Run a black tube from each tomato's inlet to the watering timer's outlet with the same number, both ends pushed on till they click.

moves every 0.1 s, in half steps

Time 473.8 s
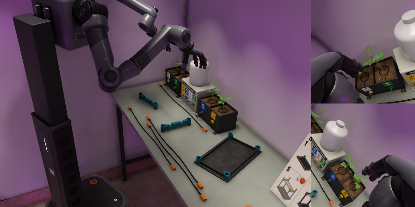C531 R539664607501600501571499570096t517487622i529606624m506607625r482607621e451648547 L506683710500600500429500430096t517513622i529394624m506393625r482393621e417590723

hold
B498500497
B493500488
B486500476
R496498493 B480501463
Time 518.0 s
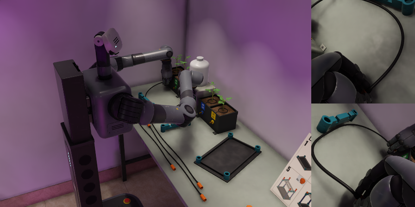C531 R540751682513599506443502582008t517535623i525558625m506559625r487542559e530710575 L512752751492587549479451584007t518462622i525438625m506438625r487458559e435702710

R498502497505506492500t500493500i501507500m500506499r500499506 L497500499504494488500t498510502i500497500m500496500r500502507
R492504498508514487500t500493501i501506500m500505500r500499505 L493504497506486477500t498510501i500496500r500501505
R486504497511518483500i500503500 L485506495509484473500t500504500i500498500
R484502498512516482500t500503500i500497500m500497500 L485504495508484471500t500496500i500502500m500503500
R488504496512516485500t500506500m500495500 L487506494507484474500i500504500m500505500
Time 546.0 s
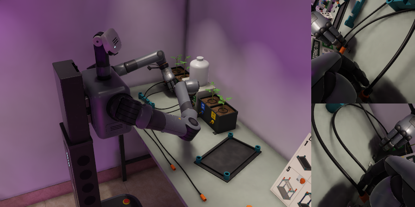C531 R545752671533593515454502589029t517524623i526570624m506570625r487540567e533715556 L523753726533593514467498594029t516477623i526431624m506431624r487460567e425717704

R487476501t500501500m500499500 L489490502
R487462492 L493484500
R495460467501508502500m500499500 L491470494500498500500
R504468440502516503500 L489460486498496501500
R515480416502524506500 L494464473497490502500
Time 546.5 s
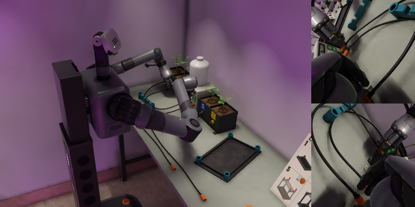C531 R543744665533593514459501591027t517525623i525568624m506569625r487540567e534715550 L519747726532594514465498594027t517475624i525432624m506431624r487460567e421715705

R525492403503528508500 L505476463496482500500
R529498398503530508500 L511490455494476502500
R529498398503532508500 L512494452492472503500
R527498399502532506500 L513496451492472503500
R527498399502530506500 L513498451494472502500
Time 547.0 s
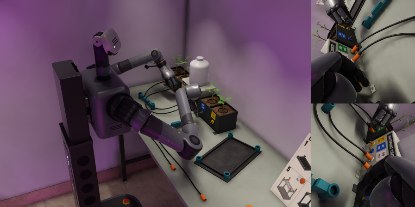C531 R549743640530595509483496599027t517525623i525568624m506568624r487540567e531718524 L521743716528595515447502585027t517475624i525432624m506431624r487460567e416717704

R527498399502530506500 L513498451495470503500
R529498398502530506500 L512498452493470504500
R529498398503530508500 L512496452492470503500
R528498401503530508500 L513498451494472502500
R528498401502532506500 L513498451494472502500
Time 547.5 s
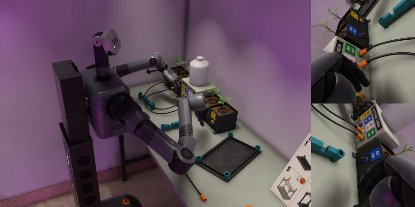C531 R557742610525597503515493599027t517525623i525568624m506568624r487540567e521715499 L525743701520597516424505565027t517475624i525432624m506431624r487460567e414720702

R529498398502532506500 L514496452492470503500
R529498398502530506500 L513498454492470503500
R529498398502530506500 L512498452494470502500
R529496398503530505500e441466443 L513496451494470502500
R527496399504530507500e439470449 L513496451492472503500
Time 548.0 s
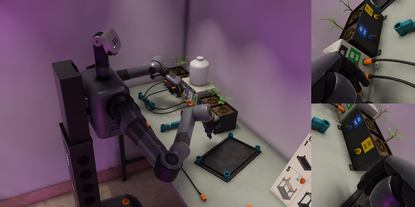C531 R565742582519598500543492590027t517525623i525568624m506568624r487540567e506706480 L528742688513598514409506541027t517475624i525432624m506431624r487460567e416724700

R527498399503532508500e441474457 L512496452492472503500
R529498398502532506500e441484464 L513498454494470502500
R527498399502530506500e445496474 L514498452494470502500
R529498398502530506500 L513496454492470503500
R529500398503532508500 L512496452492470503500
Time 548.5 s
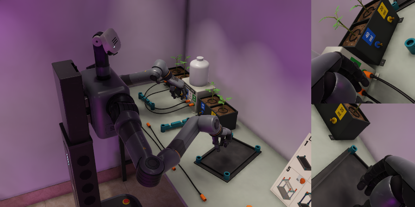C531 R573741554513599498567493574027t517525623i525568624m506568624r487540567e490702471 L531741675507599509401506514027t517475624i525432624m506431624r487460567e424729696

R526500397503532508500 L512498452494472502500
R528498396502530506500 L514496452494472502500
R529498398500530507500 L514496452493470504500
R529498398502530506500 L513498454493470504500
R527498399503530508500 L511498455494472502500
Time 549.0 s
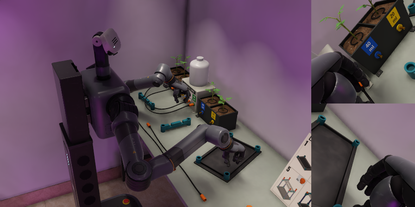C531 R580741526505600499586496551027t517525623i525568624m506568624r487540567e480705469 L535741662502600504401503486027t517475624i525432624m506431624r487460567e435734690

R526498407502528506500 L510498460494476502500
R522498419500526504500 L509498466495480503500
R516498440500518504500 L506498477497486502500
R510498460499512503500 L505500485498490501500
R507498481
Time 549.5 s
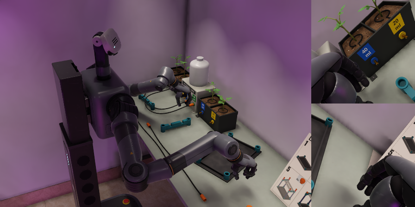C531 R585740507500600500594500533027t517525623i525568624m506568624r487540567e479706469 L537740653500600501405500469027t517475624i525432624m506431624r487460567e444736685

R501500494500502500500 L501500497
hold
hold
B499500500
B492500502
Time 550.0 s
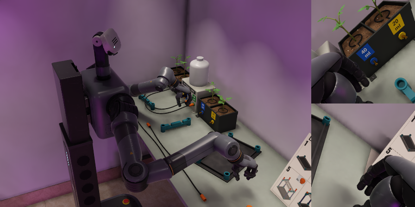C531 R585740506500600500595500532027t517525623i525568624m506568624r487540567e479706469 L537740653500600500405500469027t517475624i525432624m506431624r487460567e444736685

B480500505
L494496499 B466500508
B454500511
B445499513
B440499515
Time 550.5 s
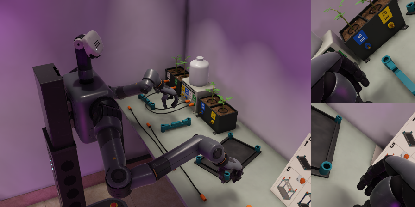C531 R568740502500600500593500536027t517525623i525568624m506568624r487540567e464706462 L513740647500600500406500465027t517475624i525432624m506431624r487460567e423736677

B440499514
B444499512
B451499511
B462500508
B475500504
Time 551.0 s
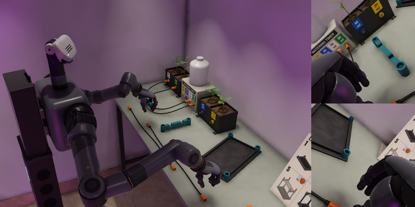C531 R546740496501600500592499539027t517525623i525568624m506568624r487540567e445706452 L486740638500600501408501462027t517475624i525432624m506431624r487460567e393736664

B489500502
hold
hold
hold
hold
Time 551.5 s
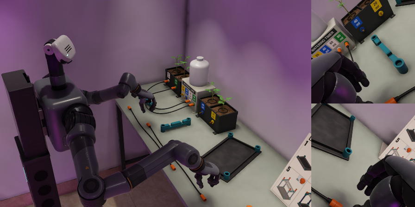C531 R546740496500600500592500540027t517525623i525568624m506568624r487540567e443706451 L486740639500600500408500461027t517475624i525432624m506431624r487460567e390736662

hold
hold
hold
hold
hold
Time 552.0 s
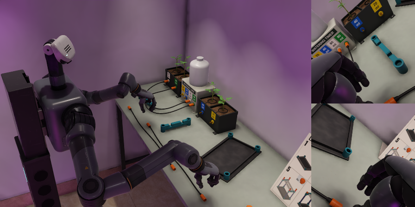C531 R546740496500600500592500540027t517525623i525568624m506568624r487540567e443706451 L485740638500600500408500461027t517475624i525432624m506431624r487460567e390736662

R497514507 L501514494
R497530514500498500500 L505532490
R494548520 L508550483500498500500
R492558524500496500500 L509560480
R491556523 L508558483499498498500
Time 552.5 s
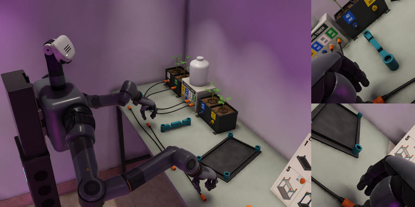C531 R545751501500600500591500542027t517525623i525568624m506568624r487540567e442709451 L487751635500600500408500460027t517475624i525432624m506431624r487460567e389739660

R495550518500498500500 L507552486
R498542511 L503542491
R499536506 L501538494
R498530504 L502532499
R498526501 L500526500
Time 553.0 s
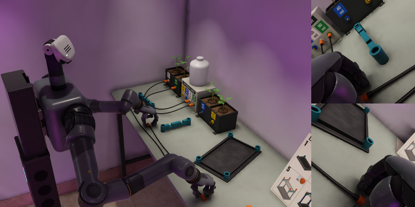C531 R544761503500600500591500542027t517525623i525568624m506568624r487540567e442712453 L488761633500600500408500460027t517475624i525432624m506431624r487460567e386741658

R500516500 L498514501
hold
hold
R500502500t501505499i500498500m500497499r500500499
Rt501510498i500496499m500495498r500500497 L500504500t500498500i500502500m500502500
Rt502517495i499492498m500492497 Lt500496500i500504500m500504500
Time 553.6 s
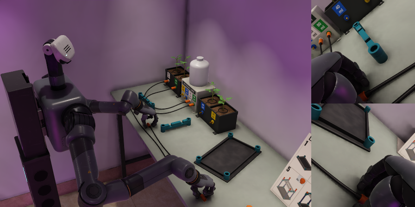C531 R544763503500600500591500542020t517530622i525567624m506566623r487540566e442713453 L488763633500600500408500460026t517474623i525432624m506432624r487460567e385742657

Rt502519494i499490497m500491497r500500497 Li500504500m500504500
Ri499492498m500492498r500500497 L501504502t501495500i500504500m500504500
Rt501512496r500500497 Lt501495500i500504500m500504500
Rt501513495i499492498m500492497r500500497 Lt501494500i500504500m500504500
Rt501514495m500492497r500500497 Lt500493499i500505500m500504500
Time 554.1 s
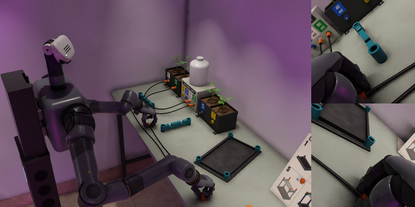C531 R544763503500600500591500542009t518537621i525562623m506562623r487540561e442713453 L488763633500600500408500460017t516472624i525439625m506438624r487460567e385742657

Ri499491498m500491497 Lt500492499i500505500m500504500
Rr500501498 Li500505500m500505500
Lt501499500i500505500m500499500
Rt501516495i499490497m500490496r500501499 Lt501494498i500502499m500502499r500500499
Lt502484495i499507497m500507497r500500498
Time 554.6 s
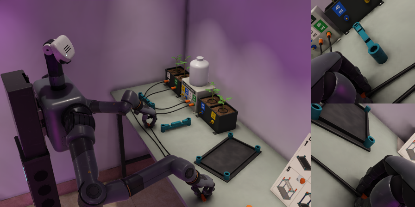C531 R544763503500600500591500542008t518537621i525561624m506562624r487541558e442713453 L488763633501600500408500460011t516470624i524444625m506440625r487460567e385742657

R500502500r500501499 Lt503475491i499511495m500512495r500500497
Lt503474491i499512496m500512495r500500497
R502500499t501518493i499490497m500489496r500501499 L501500502i499512495r500500497
R501486502 L500486500r500500497
R500470504500498500500 L502470499r500500497
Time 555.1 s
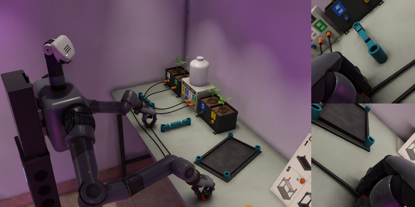C531 R544762503500600500591500542008t518537622i525561624m506562624r486543557e442713453 L488762633500600500408500460008t516467623i524444625m506441625r487460562e386742657

R500452507 L501452494r500500497
R498440508500496500500 L496440491500504500500e525486510
R503430512500492500500 L490428485501508502500r500499497e528482513
R507422515500490500500 L485420481501512502500
R509414518500486500500 L483414478498514501500
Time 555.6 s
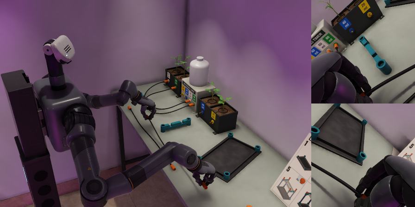C531 R545745505500600500588500547008t518537622i525561624m506562624r486543556e445707452 L486745629500600500406500465008t516467623i524444625m506441625r487459558e392738659

R509412518501486502500 L480414477498516501500r500499499
R510418515501486502500e529464500 L481422479500516500500
R509432513500488500500 L484434482500514500500
R507450510500492500500 L487450487501510502500
R505466508500494500500 L493466493501506502500
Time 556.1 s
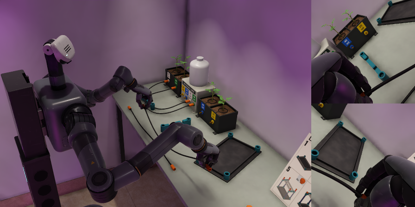C531 R547725509500600500582500557008t518537622i525561624m506562624r486543556e452699452 L482725624500600500403500477008t516467623i524444625m506441625r487458557e400734660

R502484503 L497484495
hold
hold
R500500500
B501500500
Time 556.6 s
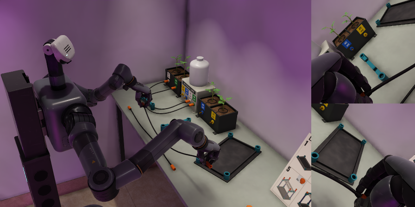C531 R547723510500600500581500558008t518537622i525561624m506562624r486543556e453699452 L481723623500600501402500478008t516467623i524444625m506441625r487458557e401733660

B509500497
B522500493
L505502504 B537500487
B549499483
B556499481
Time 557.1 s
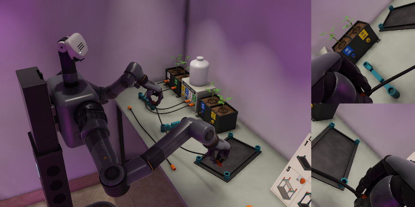C531 R560723512500600500584500555008t518537622i525561624m506562624r486543556e462699457 L499723628500600500402500482008t516467623i524444625m506441625r487458557e417733666

B556499482
B551499484
B542499486
B528500491
B512500498
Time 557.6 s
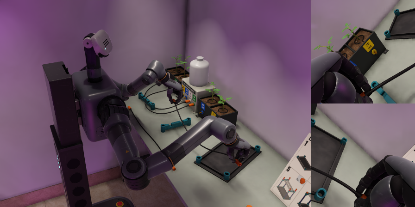C531 R579724514499600500586501551008t518537622i525561624m506562624r486543556e478699464 L523724633499600500401499487008t516467623i524444625m506441625r487458557e445733676

hold
hold
hold
hold
hold
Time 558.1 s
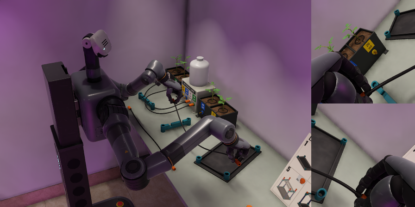C531 R578724513500600500586500551008t518537622i525561624m506562624r486543556e479699465 L522724633500600500401500487008t516467623i524444625m506441625r487458557e446733676

hold
hold
hold
hold
R496498519500494500500 L500498512500506500500
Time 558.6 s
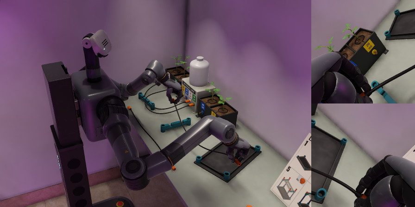C531 R578723514500600500586500551008t518537622i525561624m506562624r486543556e479699465 L522723633500600501401500488008t516467623i524444625m506441625r487458557e446733676

R489496538500486500500 L496496524502514499500
R483492561499476498500 L493492538502520499500
R477490579499470498500 L493492548502526499500
R476488592501466497500 L494492554500530500500
R474488596501464497500 L495490558500532500500
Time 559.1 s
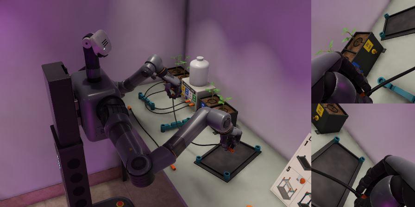C531 R572721533502600499570499571008t518537622i525561624m506562624r486543556e483697466 L521721645501600502401500511008t516467623i524444625m506441625r487458557e439733681

R475488597501464497500e536470512 L494488561502534499500
R475488597501462497500 L491488560502534499500
R474490596501462497500 L491490560502534499500
R474490596501464497500 L494490561502534499500
R475488597501464497500 L493490559503534501500
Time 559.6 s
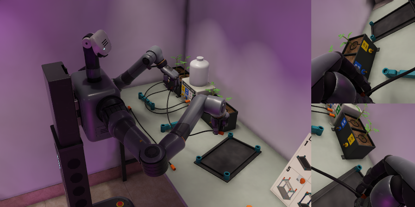C531 R565719560504600499541499591008t518537622i525561624m506562624r486543556e495689471 L519718661503600503409501542008t516467623i524444625m506441625r487458557e432730687

R475488597499464498500 L493490559503534501500
R473490598499462498500 L493490559502534499500
R473490598502462499500 L494490561502534499500e486466530
R473490598502464499500 L494488561502532499500e488460534
R473490598501464497500 L491488560502532499500e492456532
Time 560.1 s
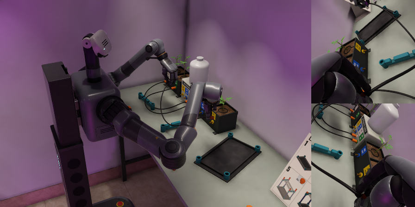C531 R558716586506600500507499600008t518537622i525561624m506562624r486543556e512694486 L517715677505600504427501568008t516467623i524444625m506441625r487458557e429723693

R472488597501462497500 L491490560503534501500e491456530
R474490596501462497500 L493492559504534500500e492452529
R479500592499464498500 L498504556502534499500e496456524
R484510586499464498500 L503518553502534499500e506470513
R495530573501464497500 L510536546502532499500e513480506
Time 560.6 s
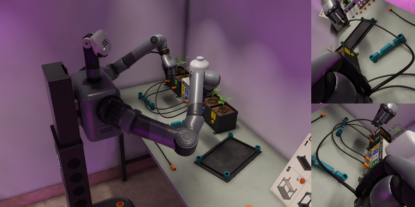C531 R552716611508600502472501596008t518537622i525561624m506562624r486543556e525699509 L517717693507600504452500588008t516467623i524444625m506441625r487458557e428712699

R505550559501466497500 L517552537502530499500e512482504
R513562539502472499500 L519558526502524499500e513490501
R518564524502476499500 L518558517502518499500
R515552512501484497500 L515546509503512501500
R510536505499490498500 L510532505503508501500
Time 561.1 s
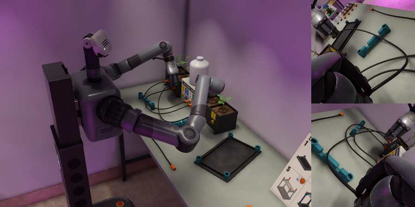C531 R556731619509600504452501587008t518537622i525561624m506562624r486543556e528704521 L522731698508600504469499595008t516467623i524444625m506441625r487458557e433710699

R506518501 L504516500502504499500
hold
hold
hold
R502500499
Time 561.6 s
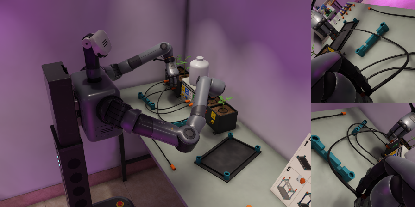C531 R556733619509600504451501587008t518537622i525561624m506562624r486543556e528705522 L522733698509600504470499595008t516467623i524444625m506441625r487458557e433711699

Rt502519493i499489496m500488495 L500500500t503475490i499513495m500513494r500499500
R502512499t503524490i499486495m500485494 L501512502t504469487i499516493m500515492
R503530501501500502500t503525489m500485493 L504530502498502501500
R507552503499498503500i499485495 L508552505498502504500t505469486m500516492
R509568503498498504500t503525489m500484493 L513568506
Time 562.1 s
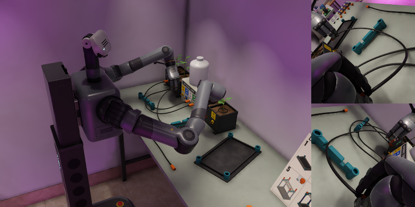C531 R557741620508600503450501587007t518537622i525560625m506561625r486543556e527707522 L523741699507600503471499596007t516466623i524444625m506441625r486457557e434713698

R512568504 L514568507499500503500
R512556504499500503500t503526488i499485494 L514556507
R516536506 L517536508498500501500
R520518509 L520518509
R520506509 L520506509
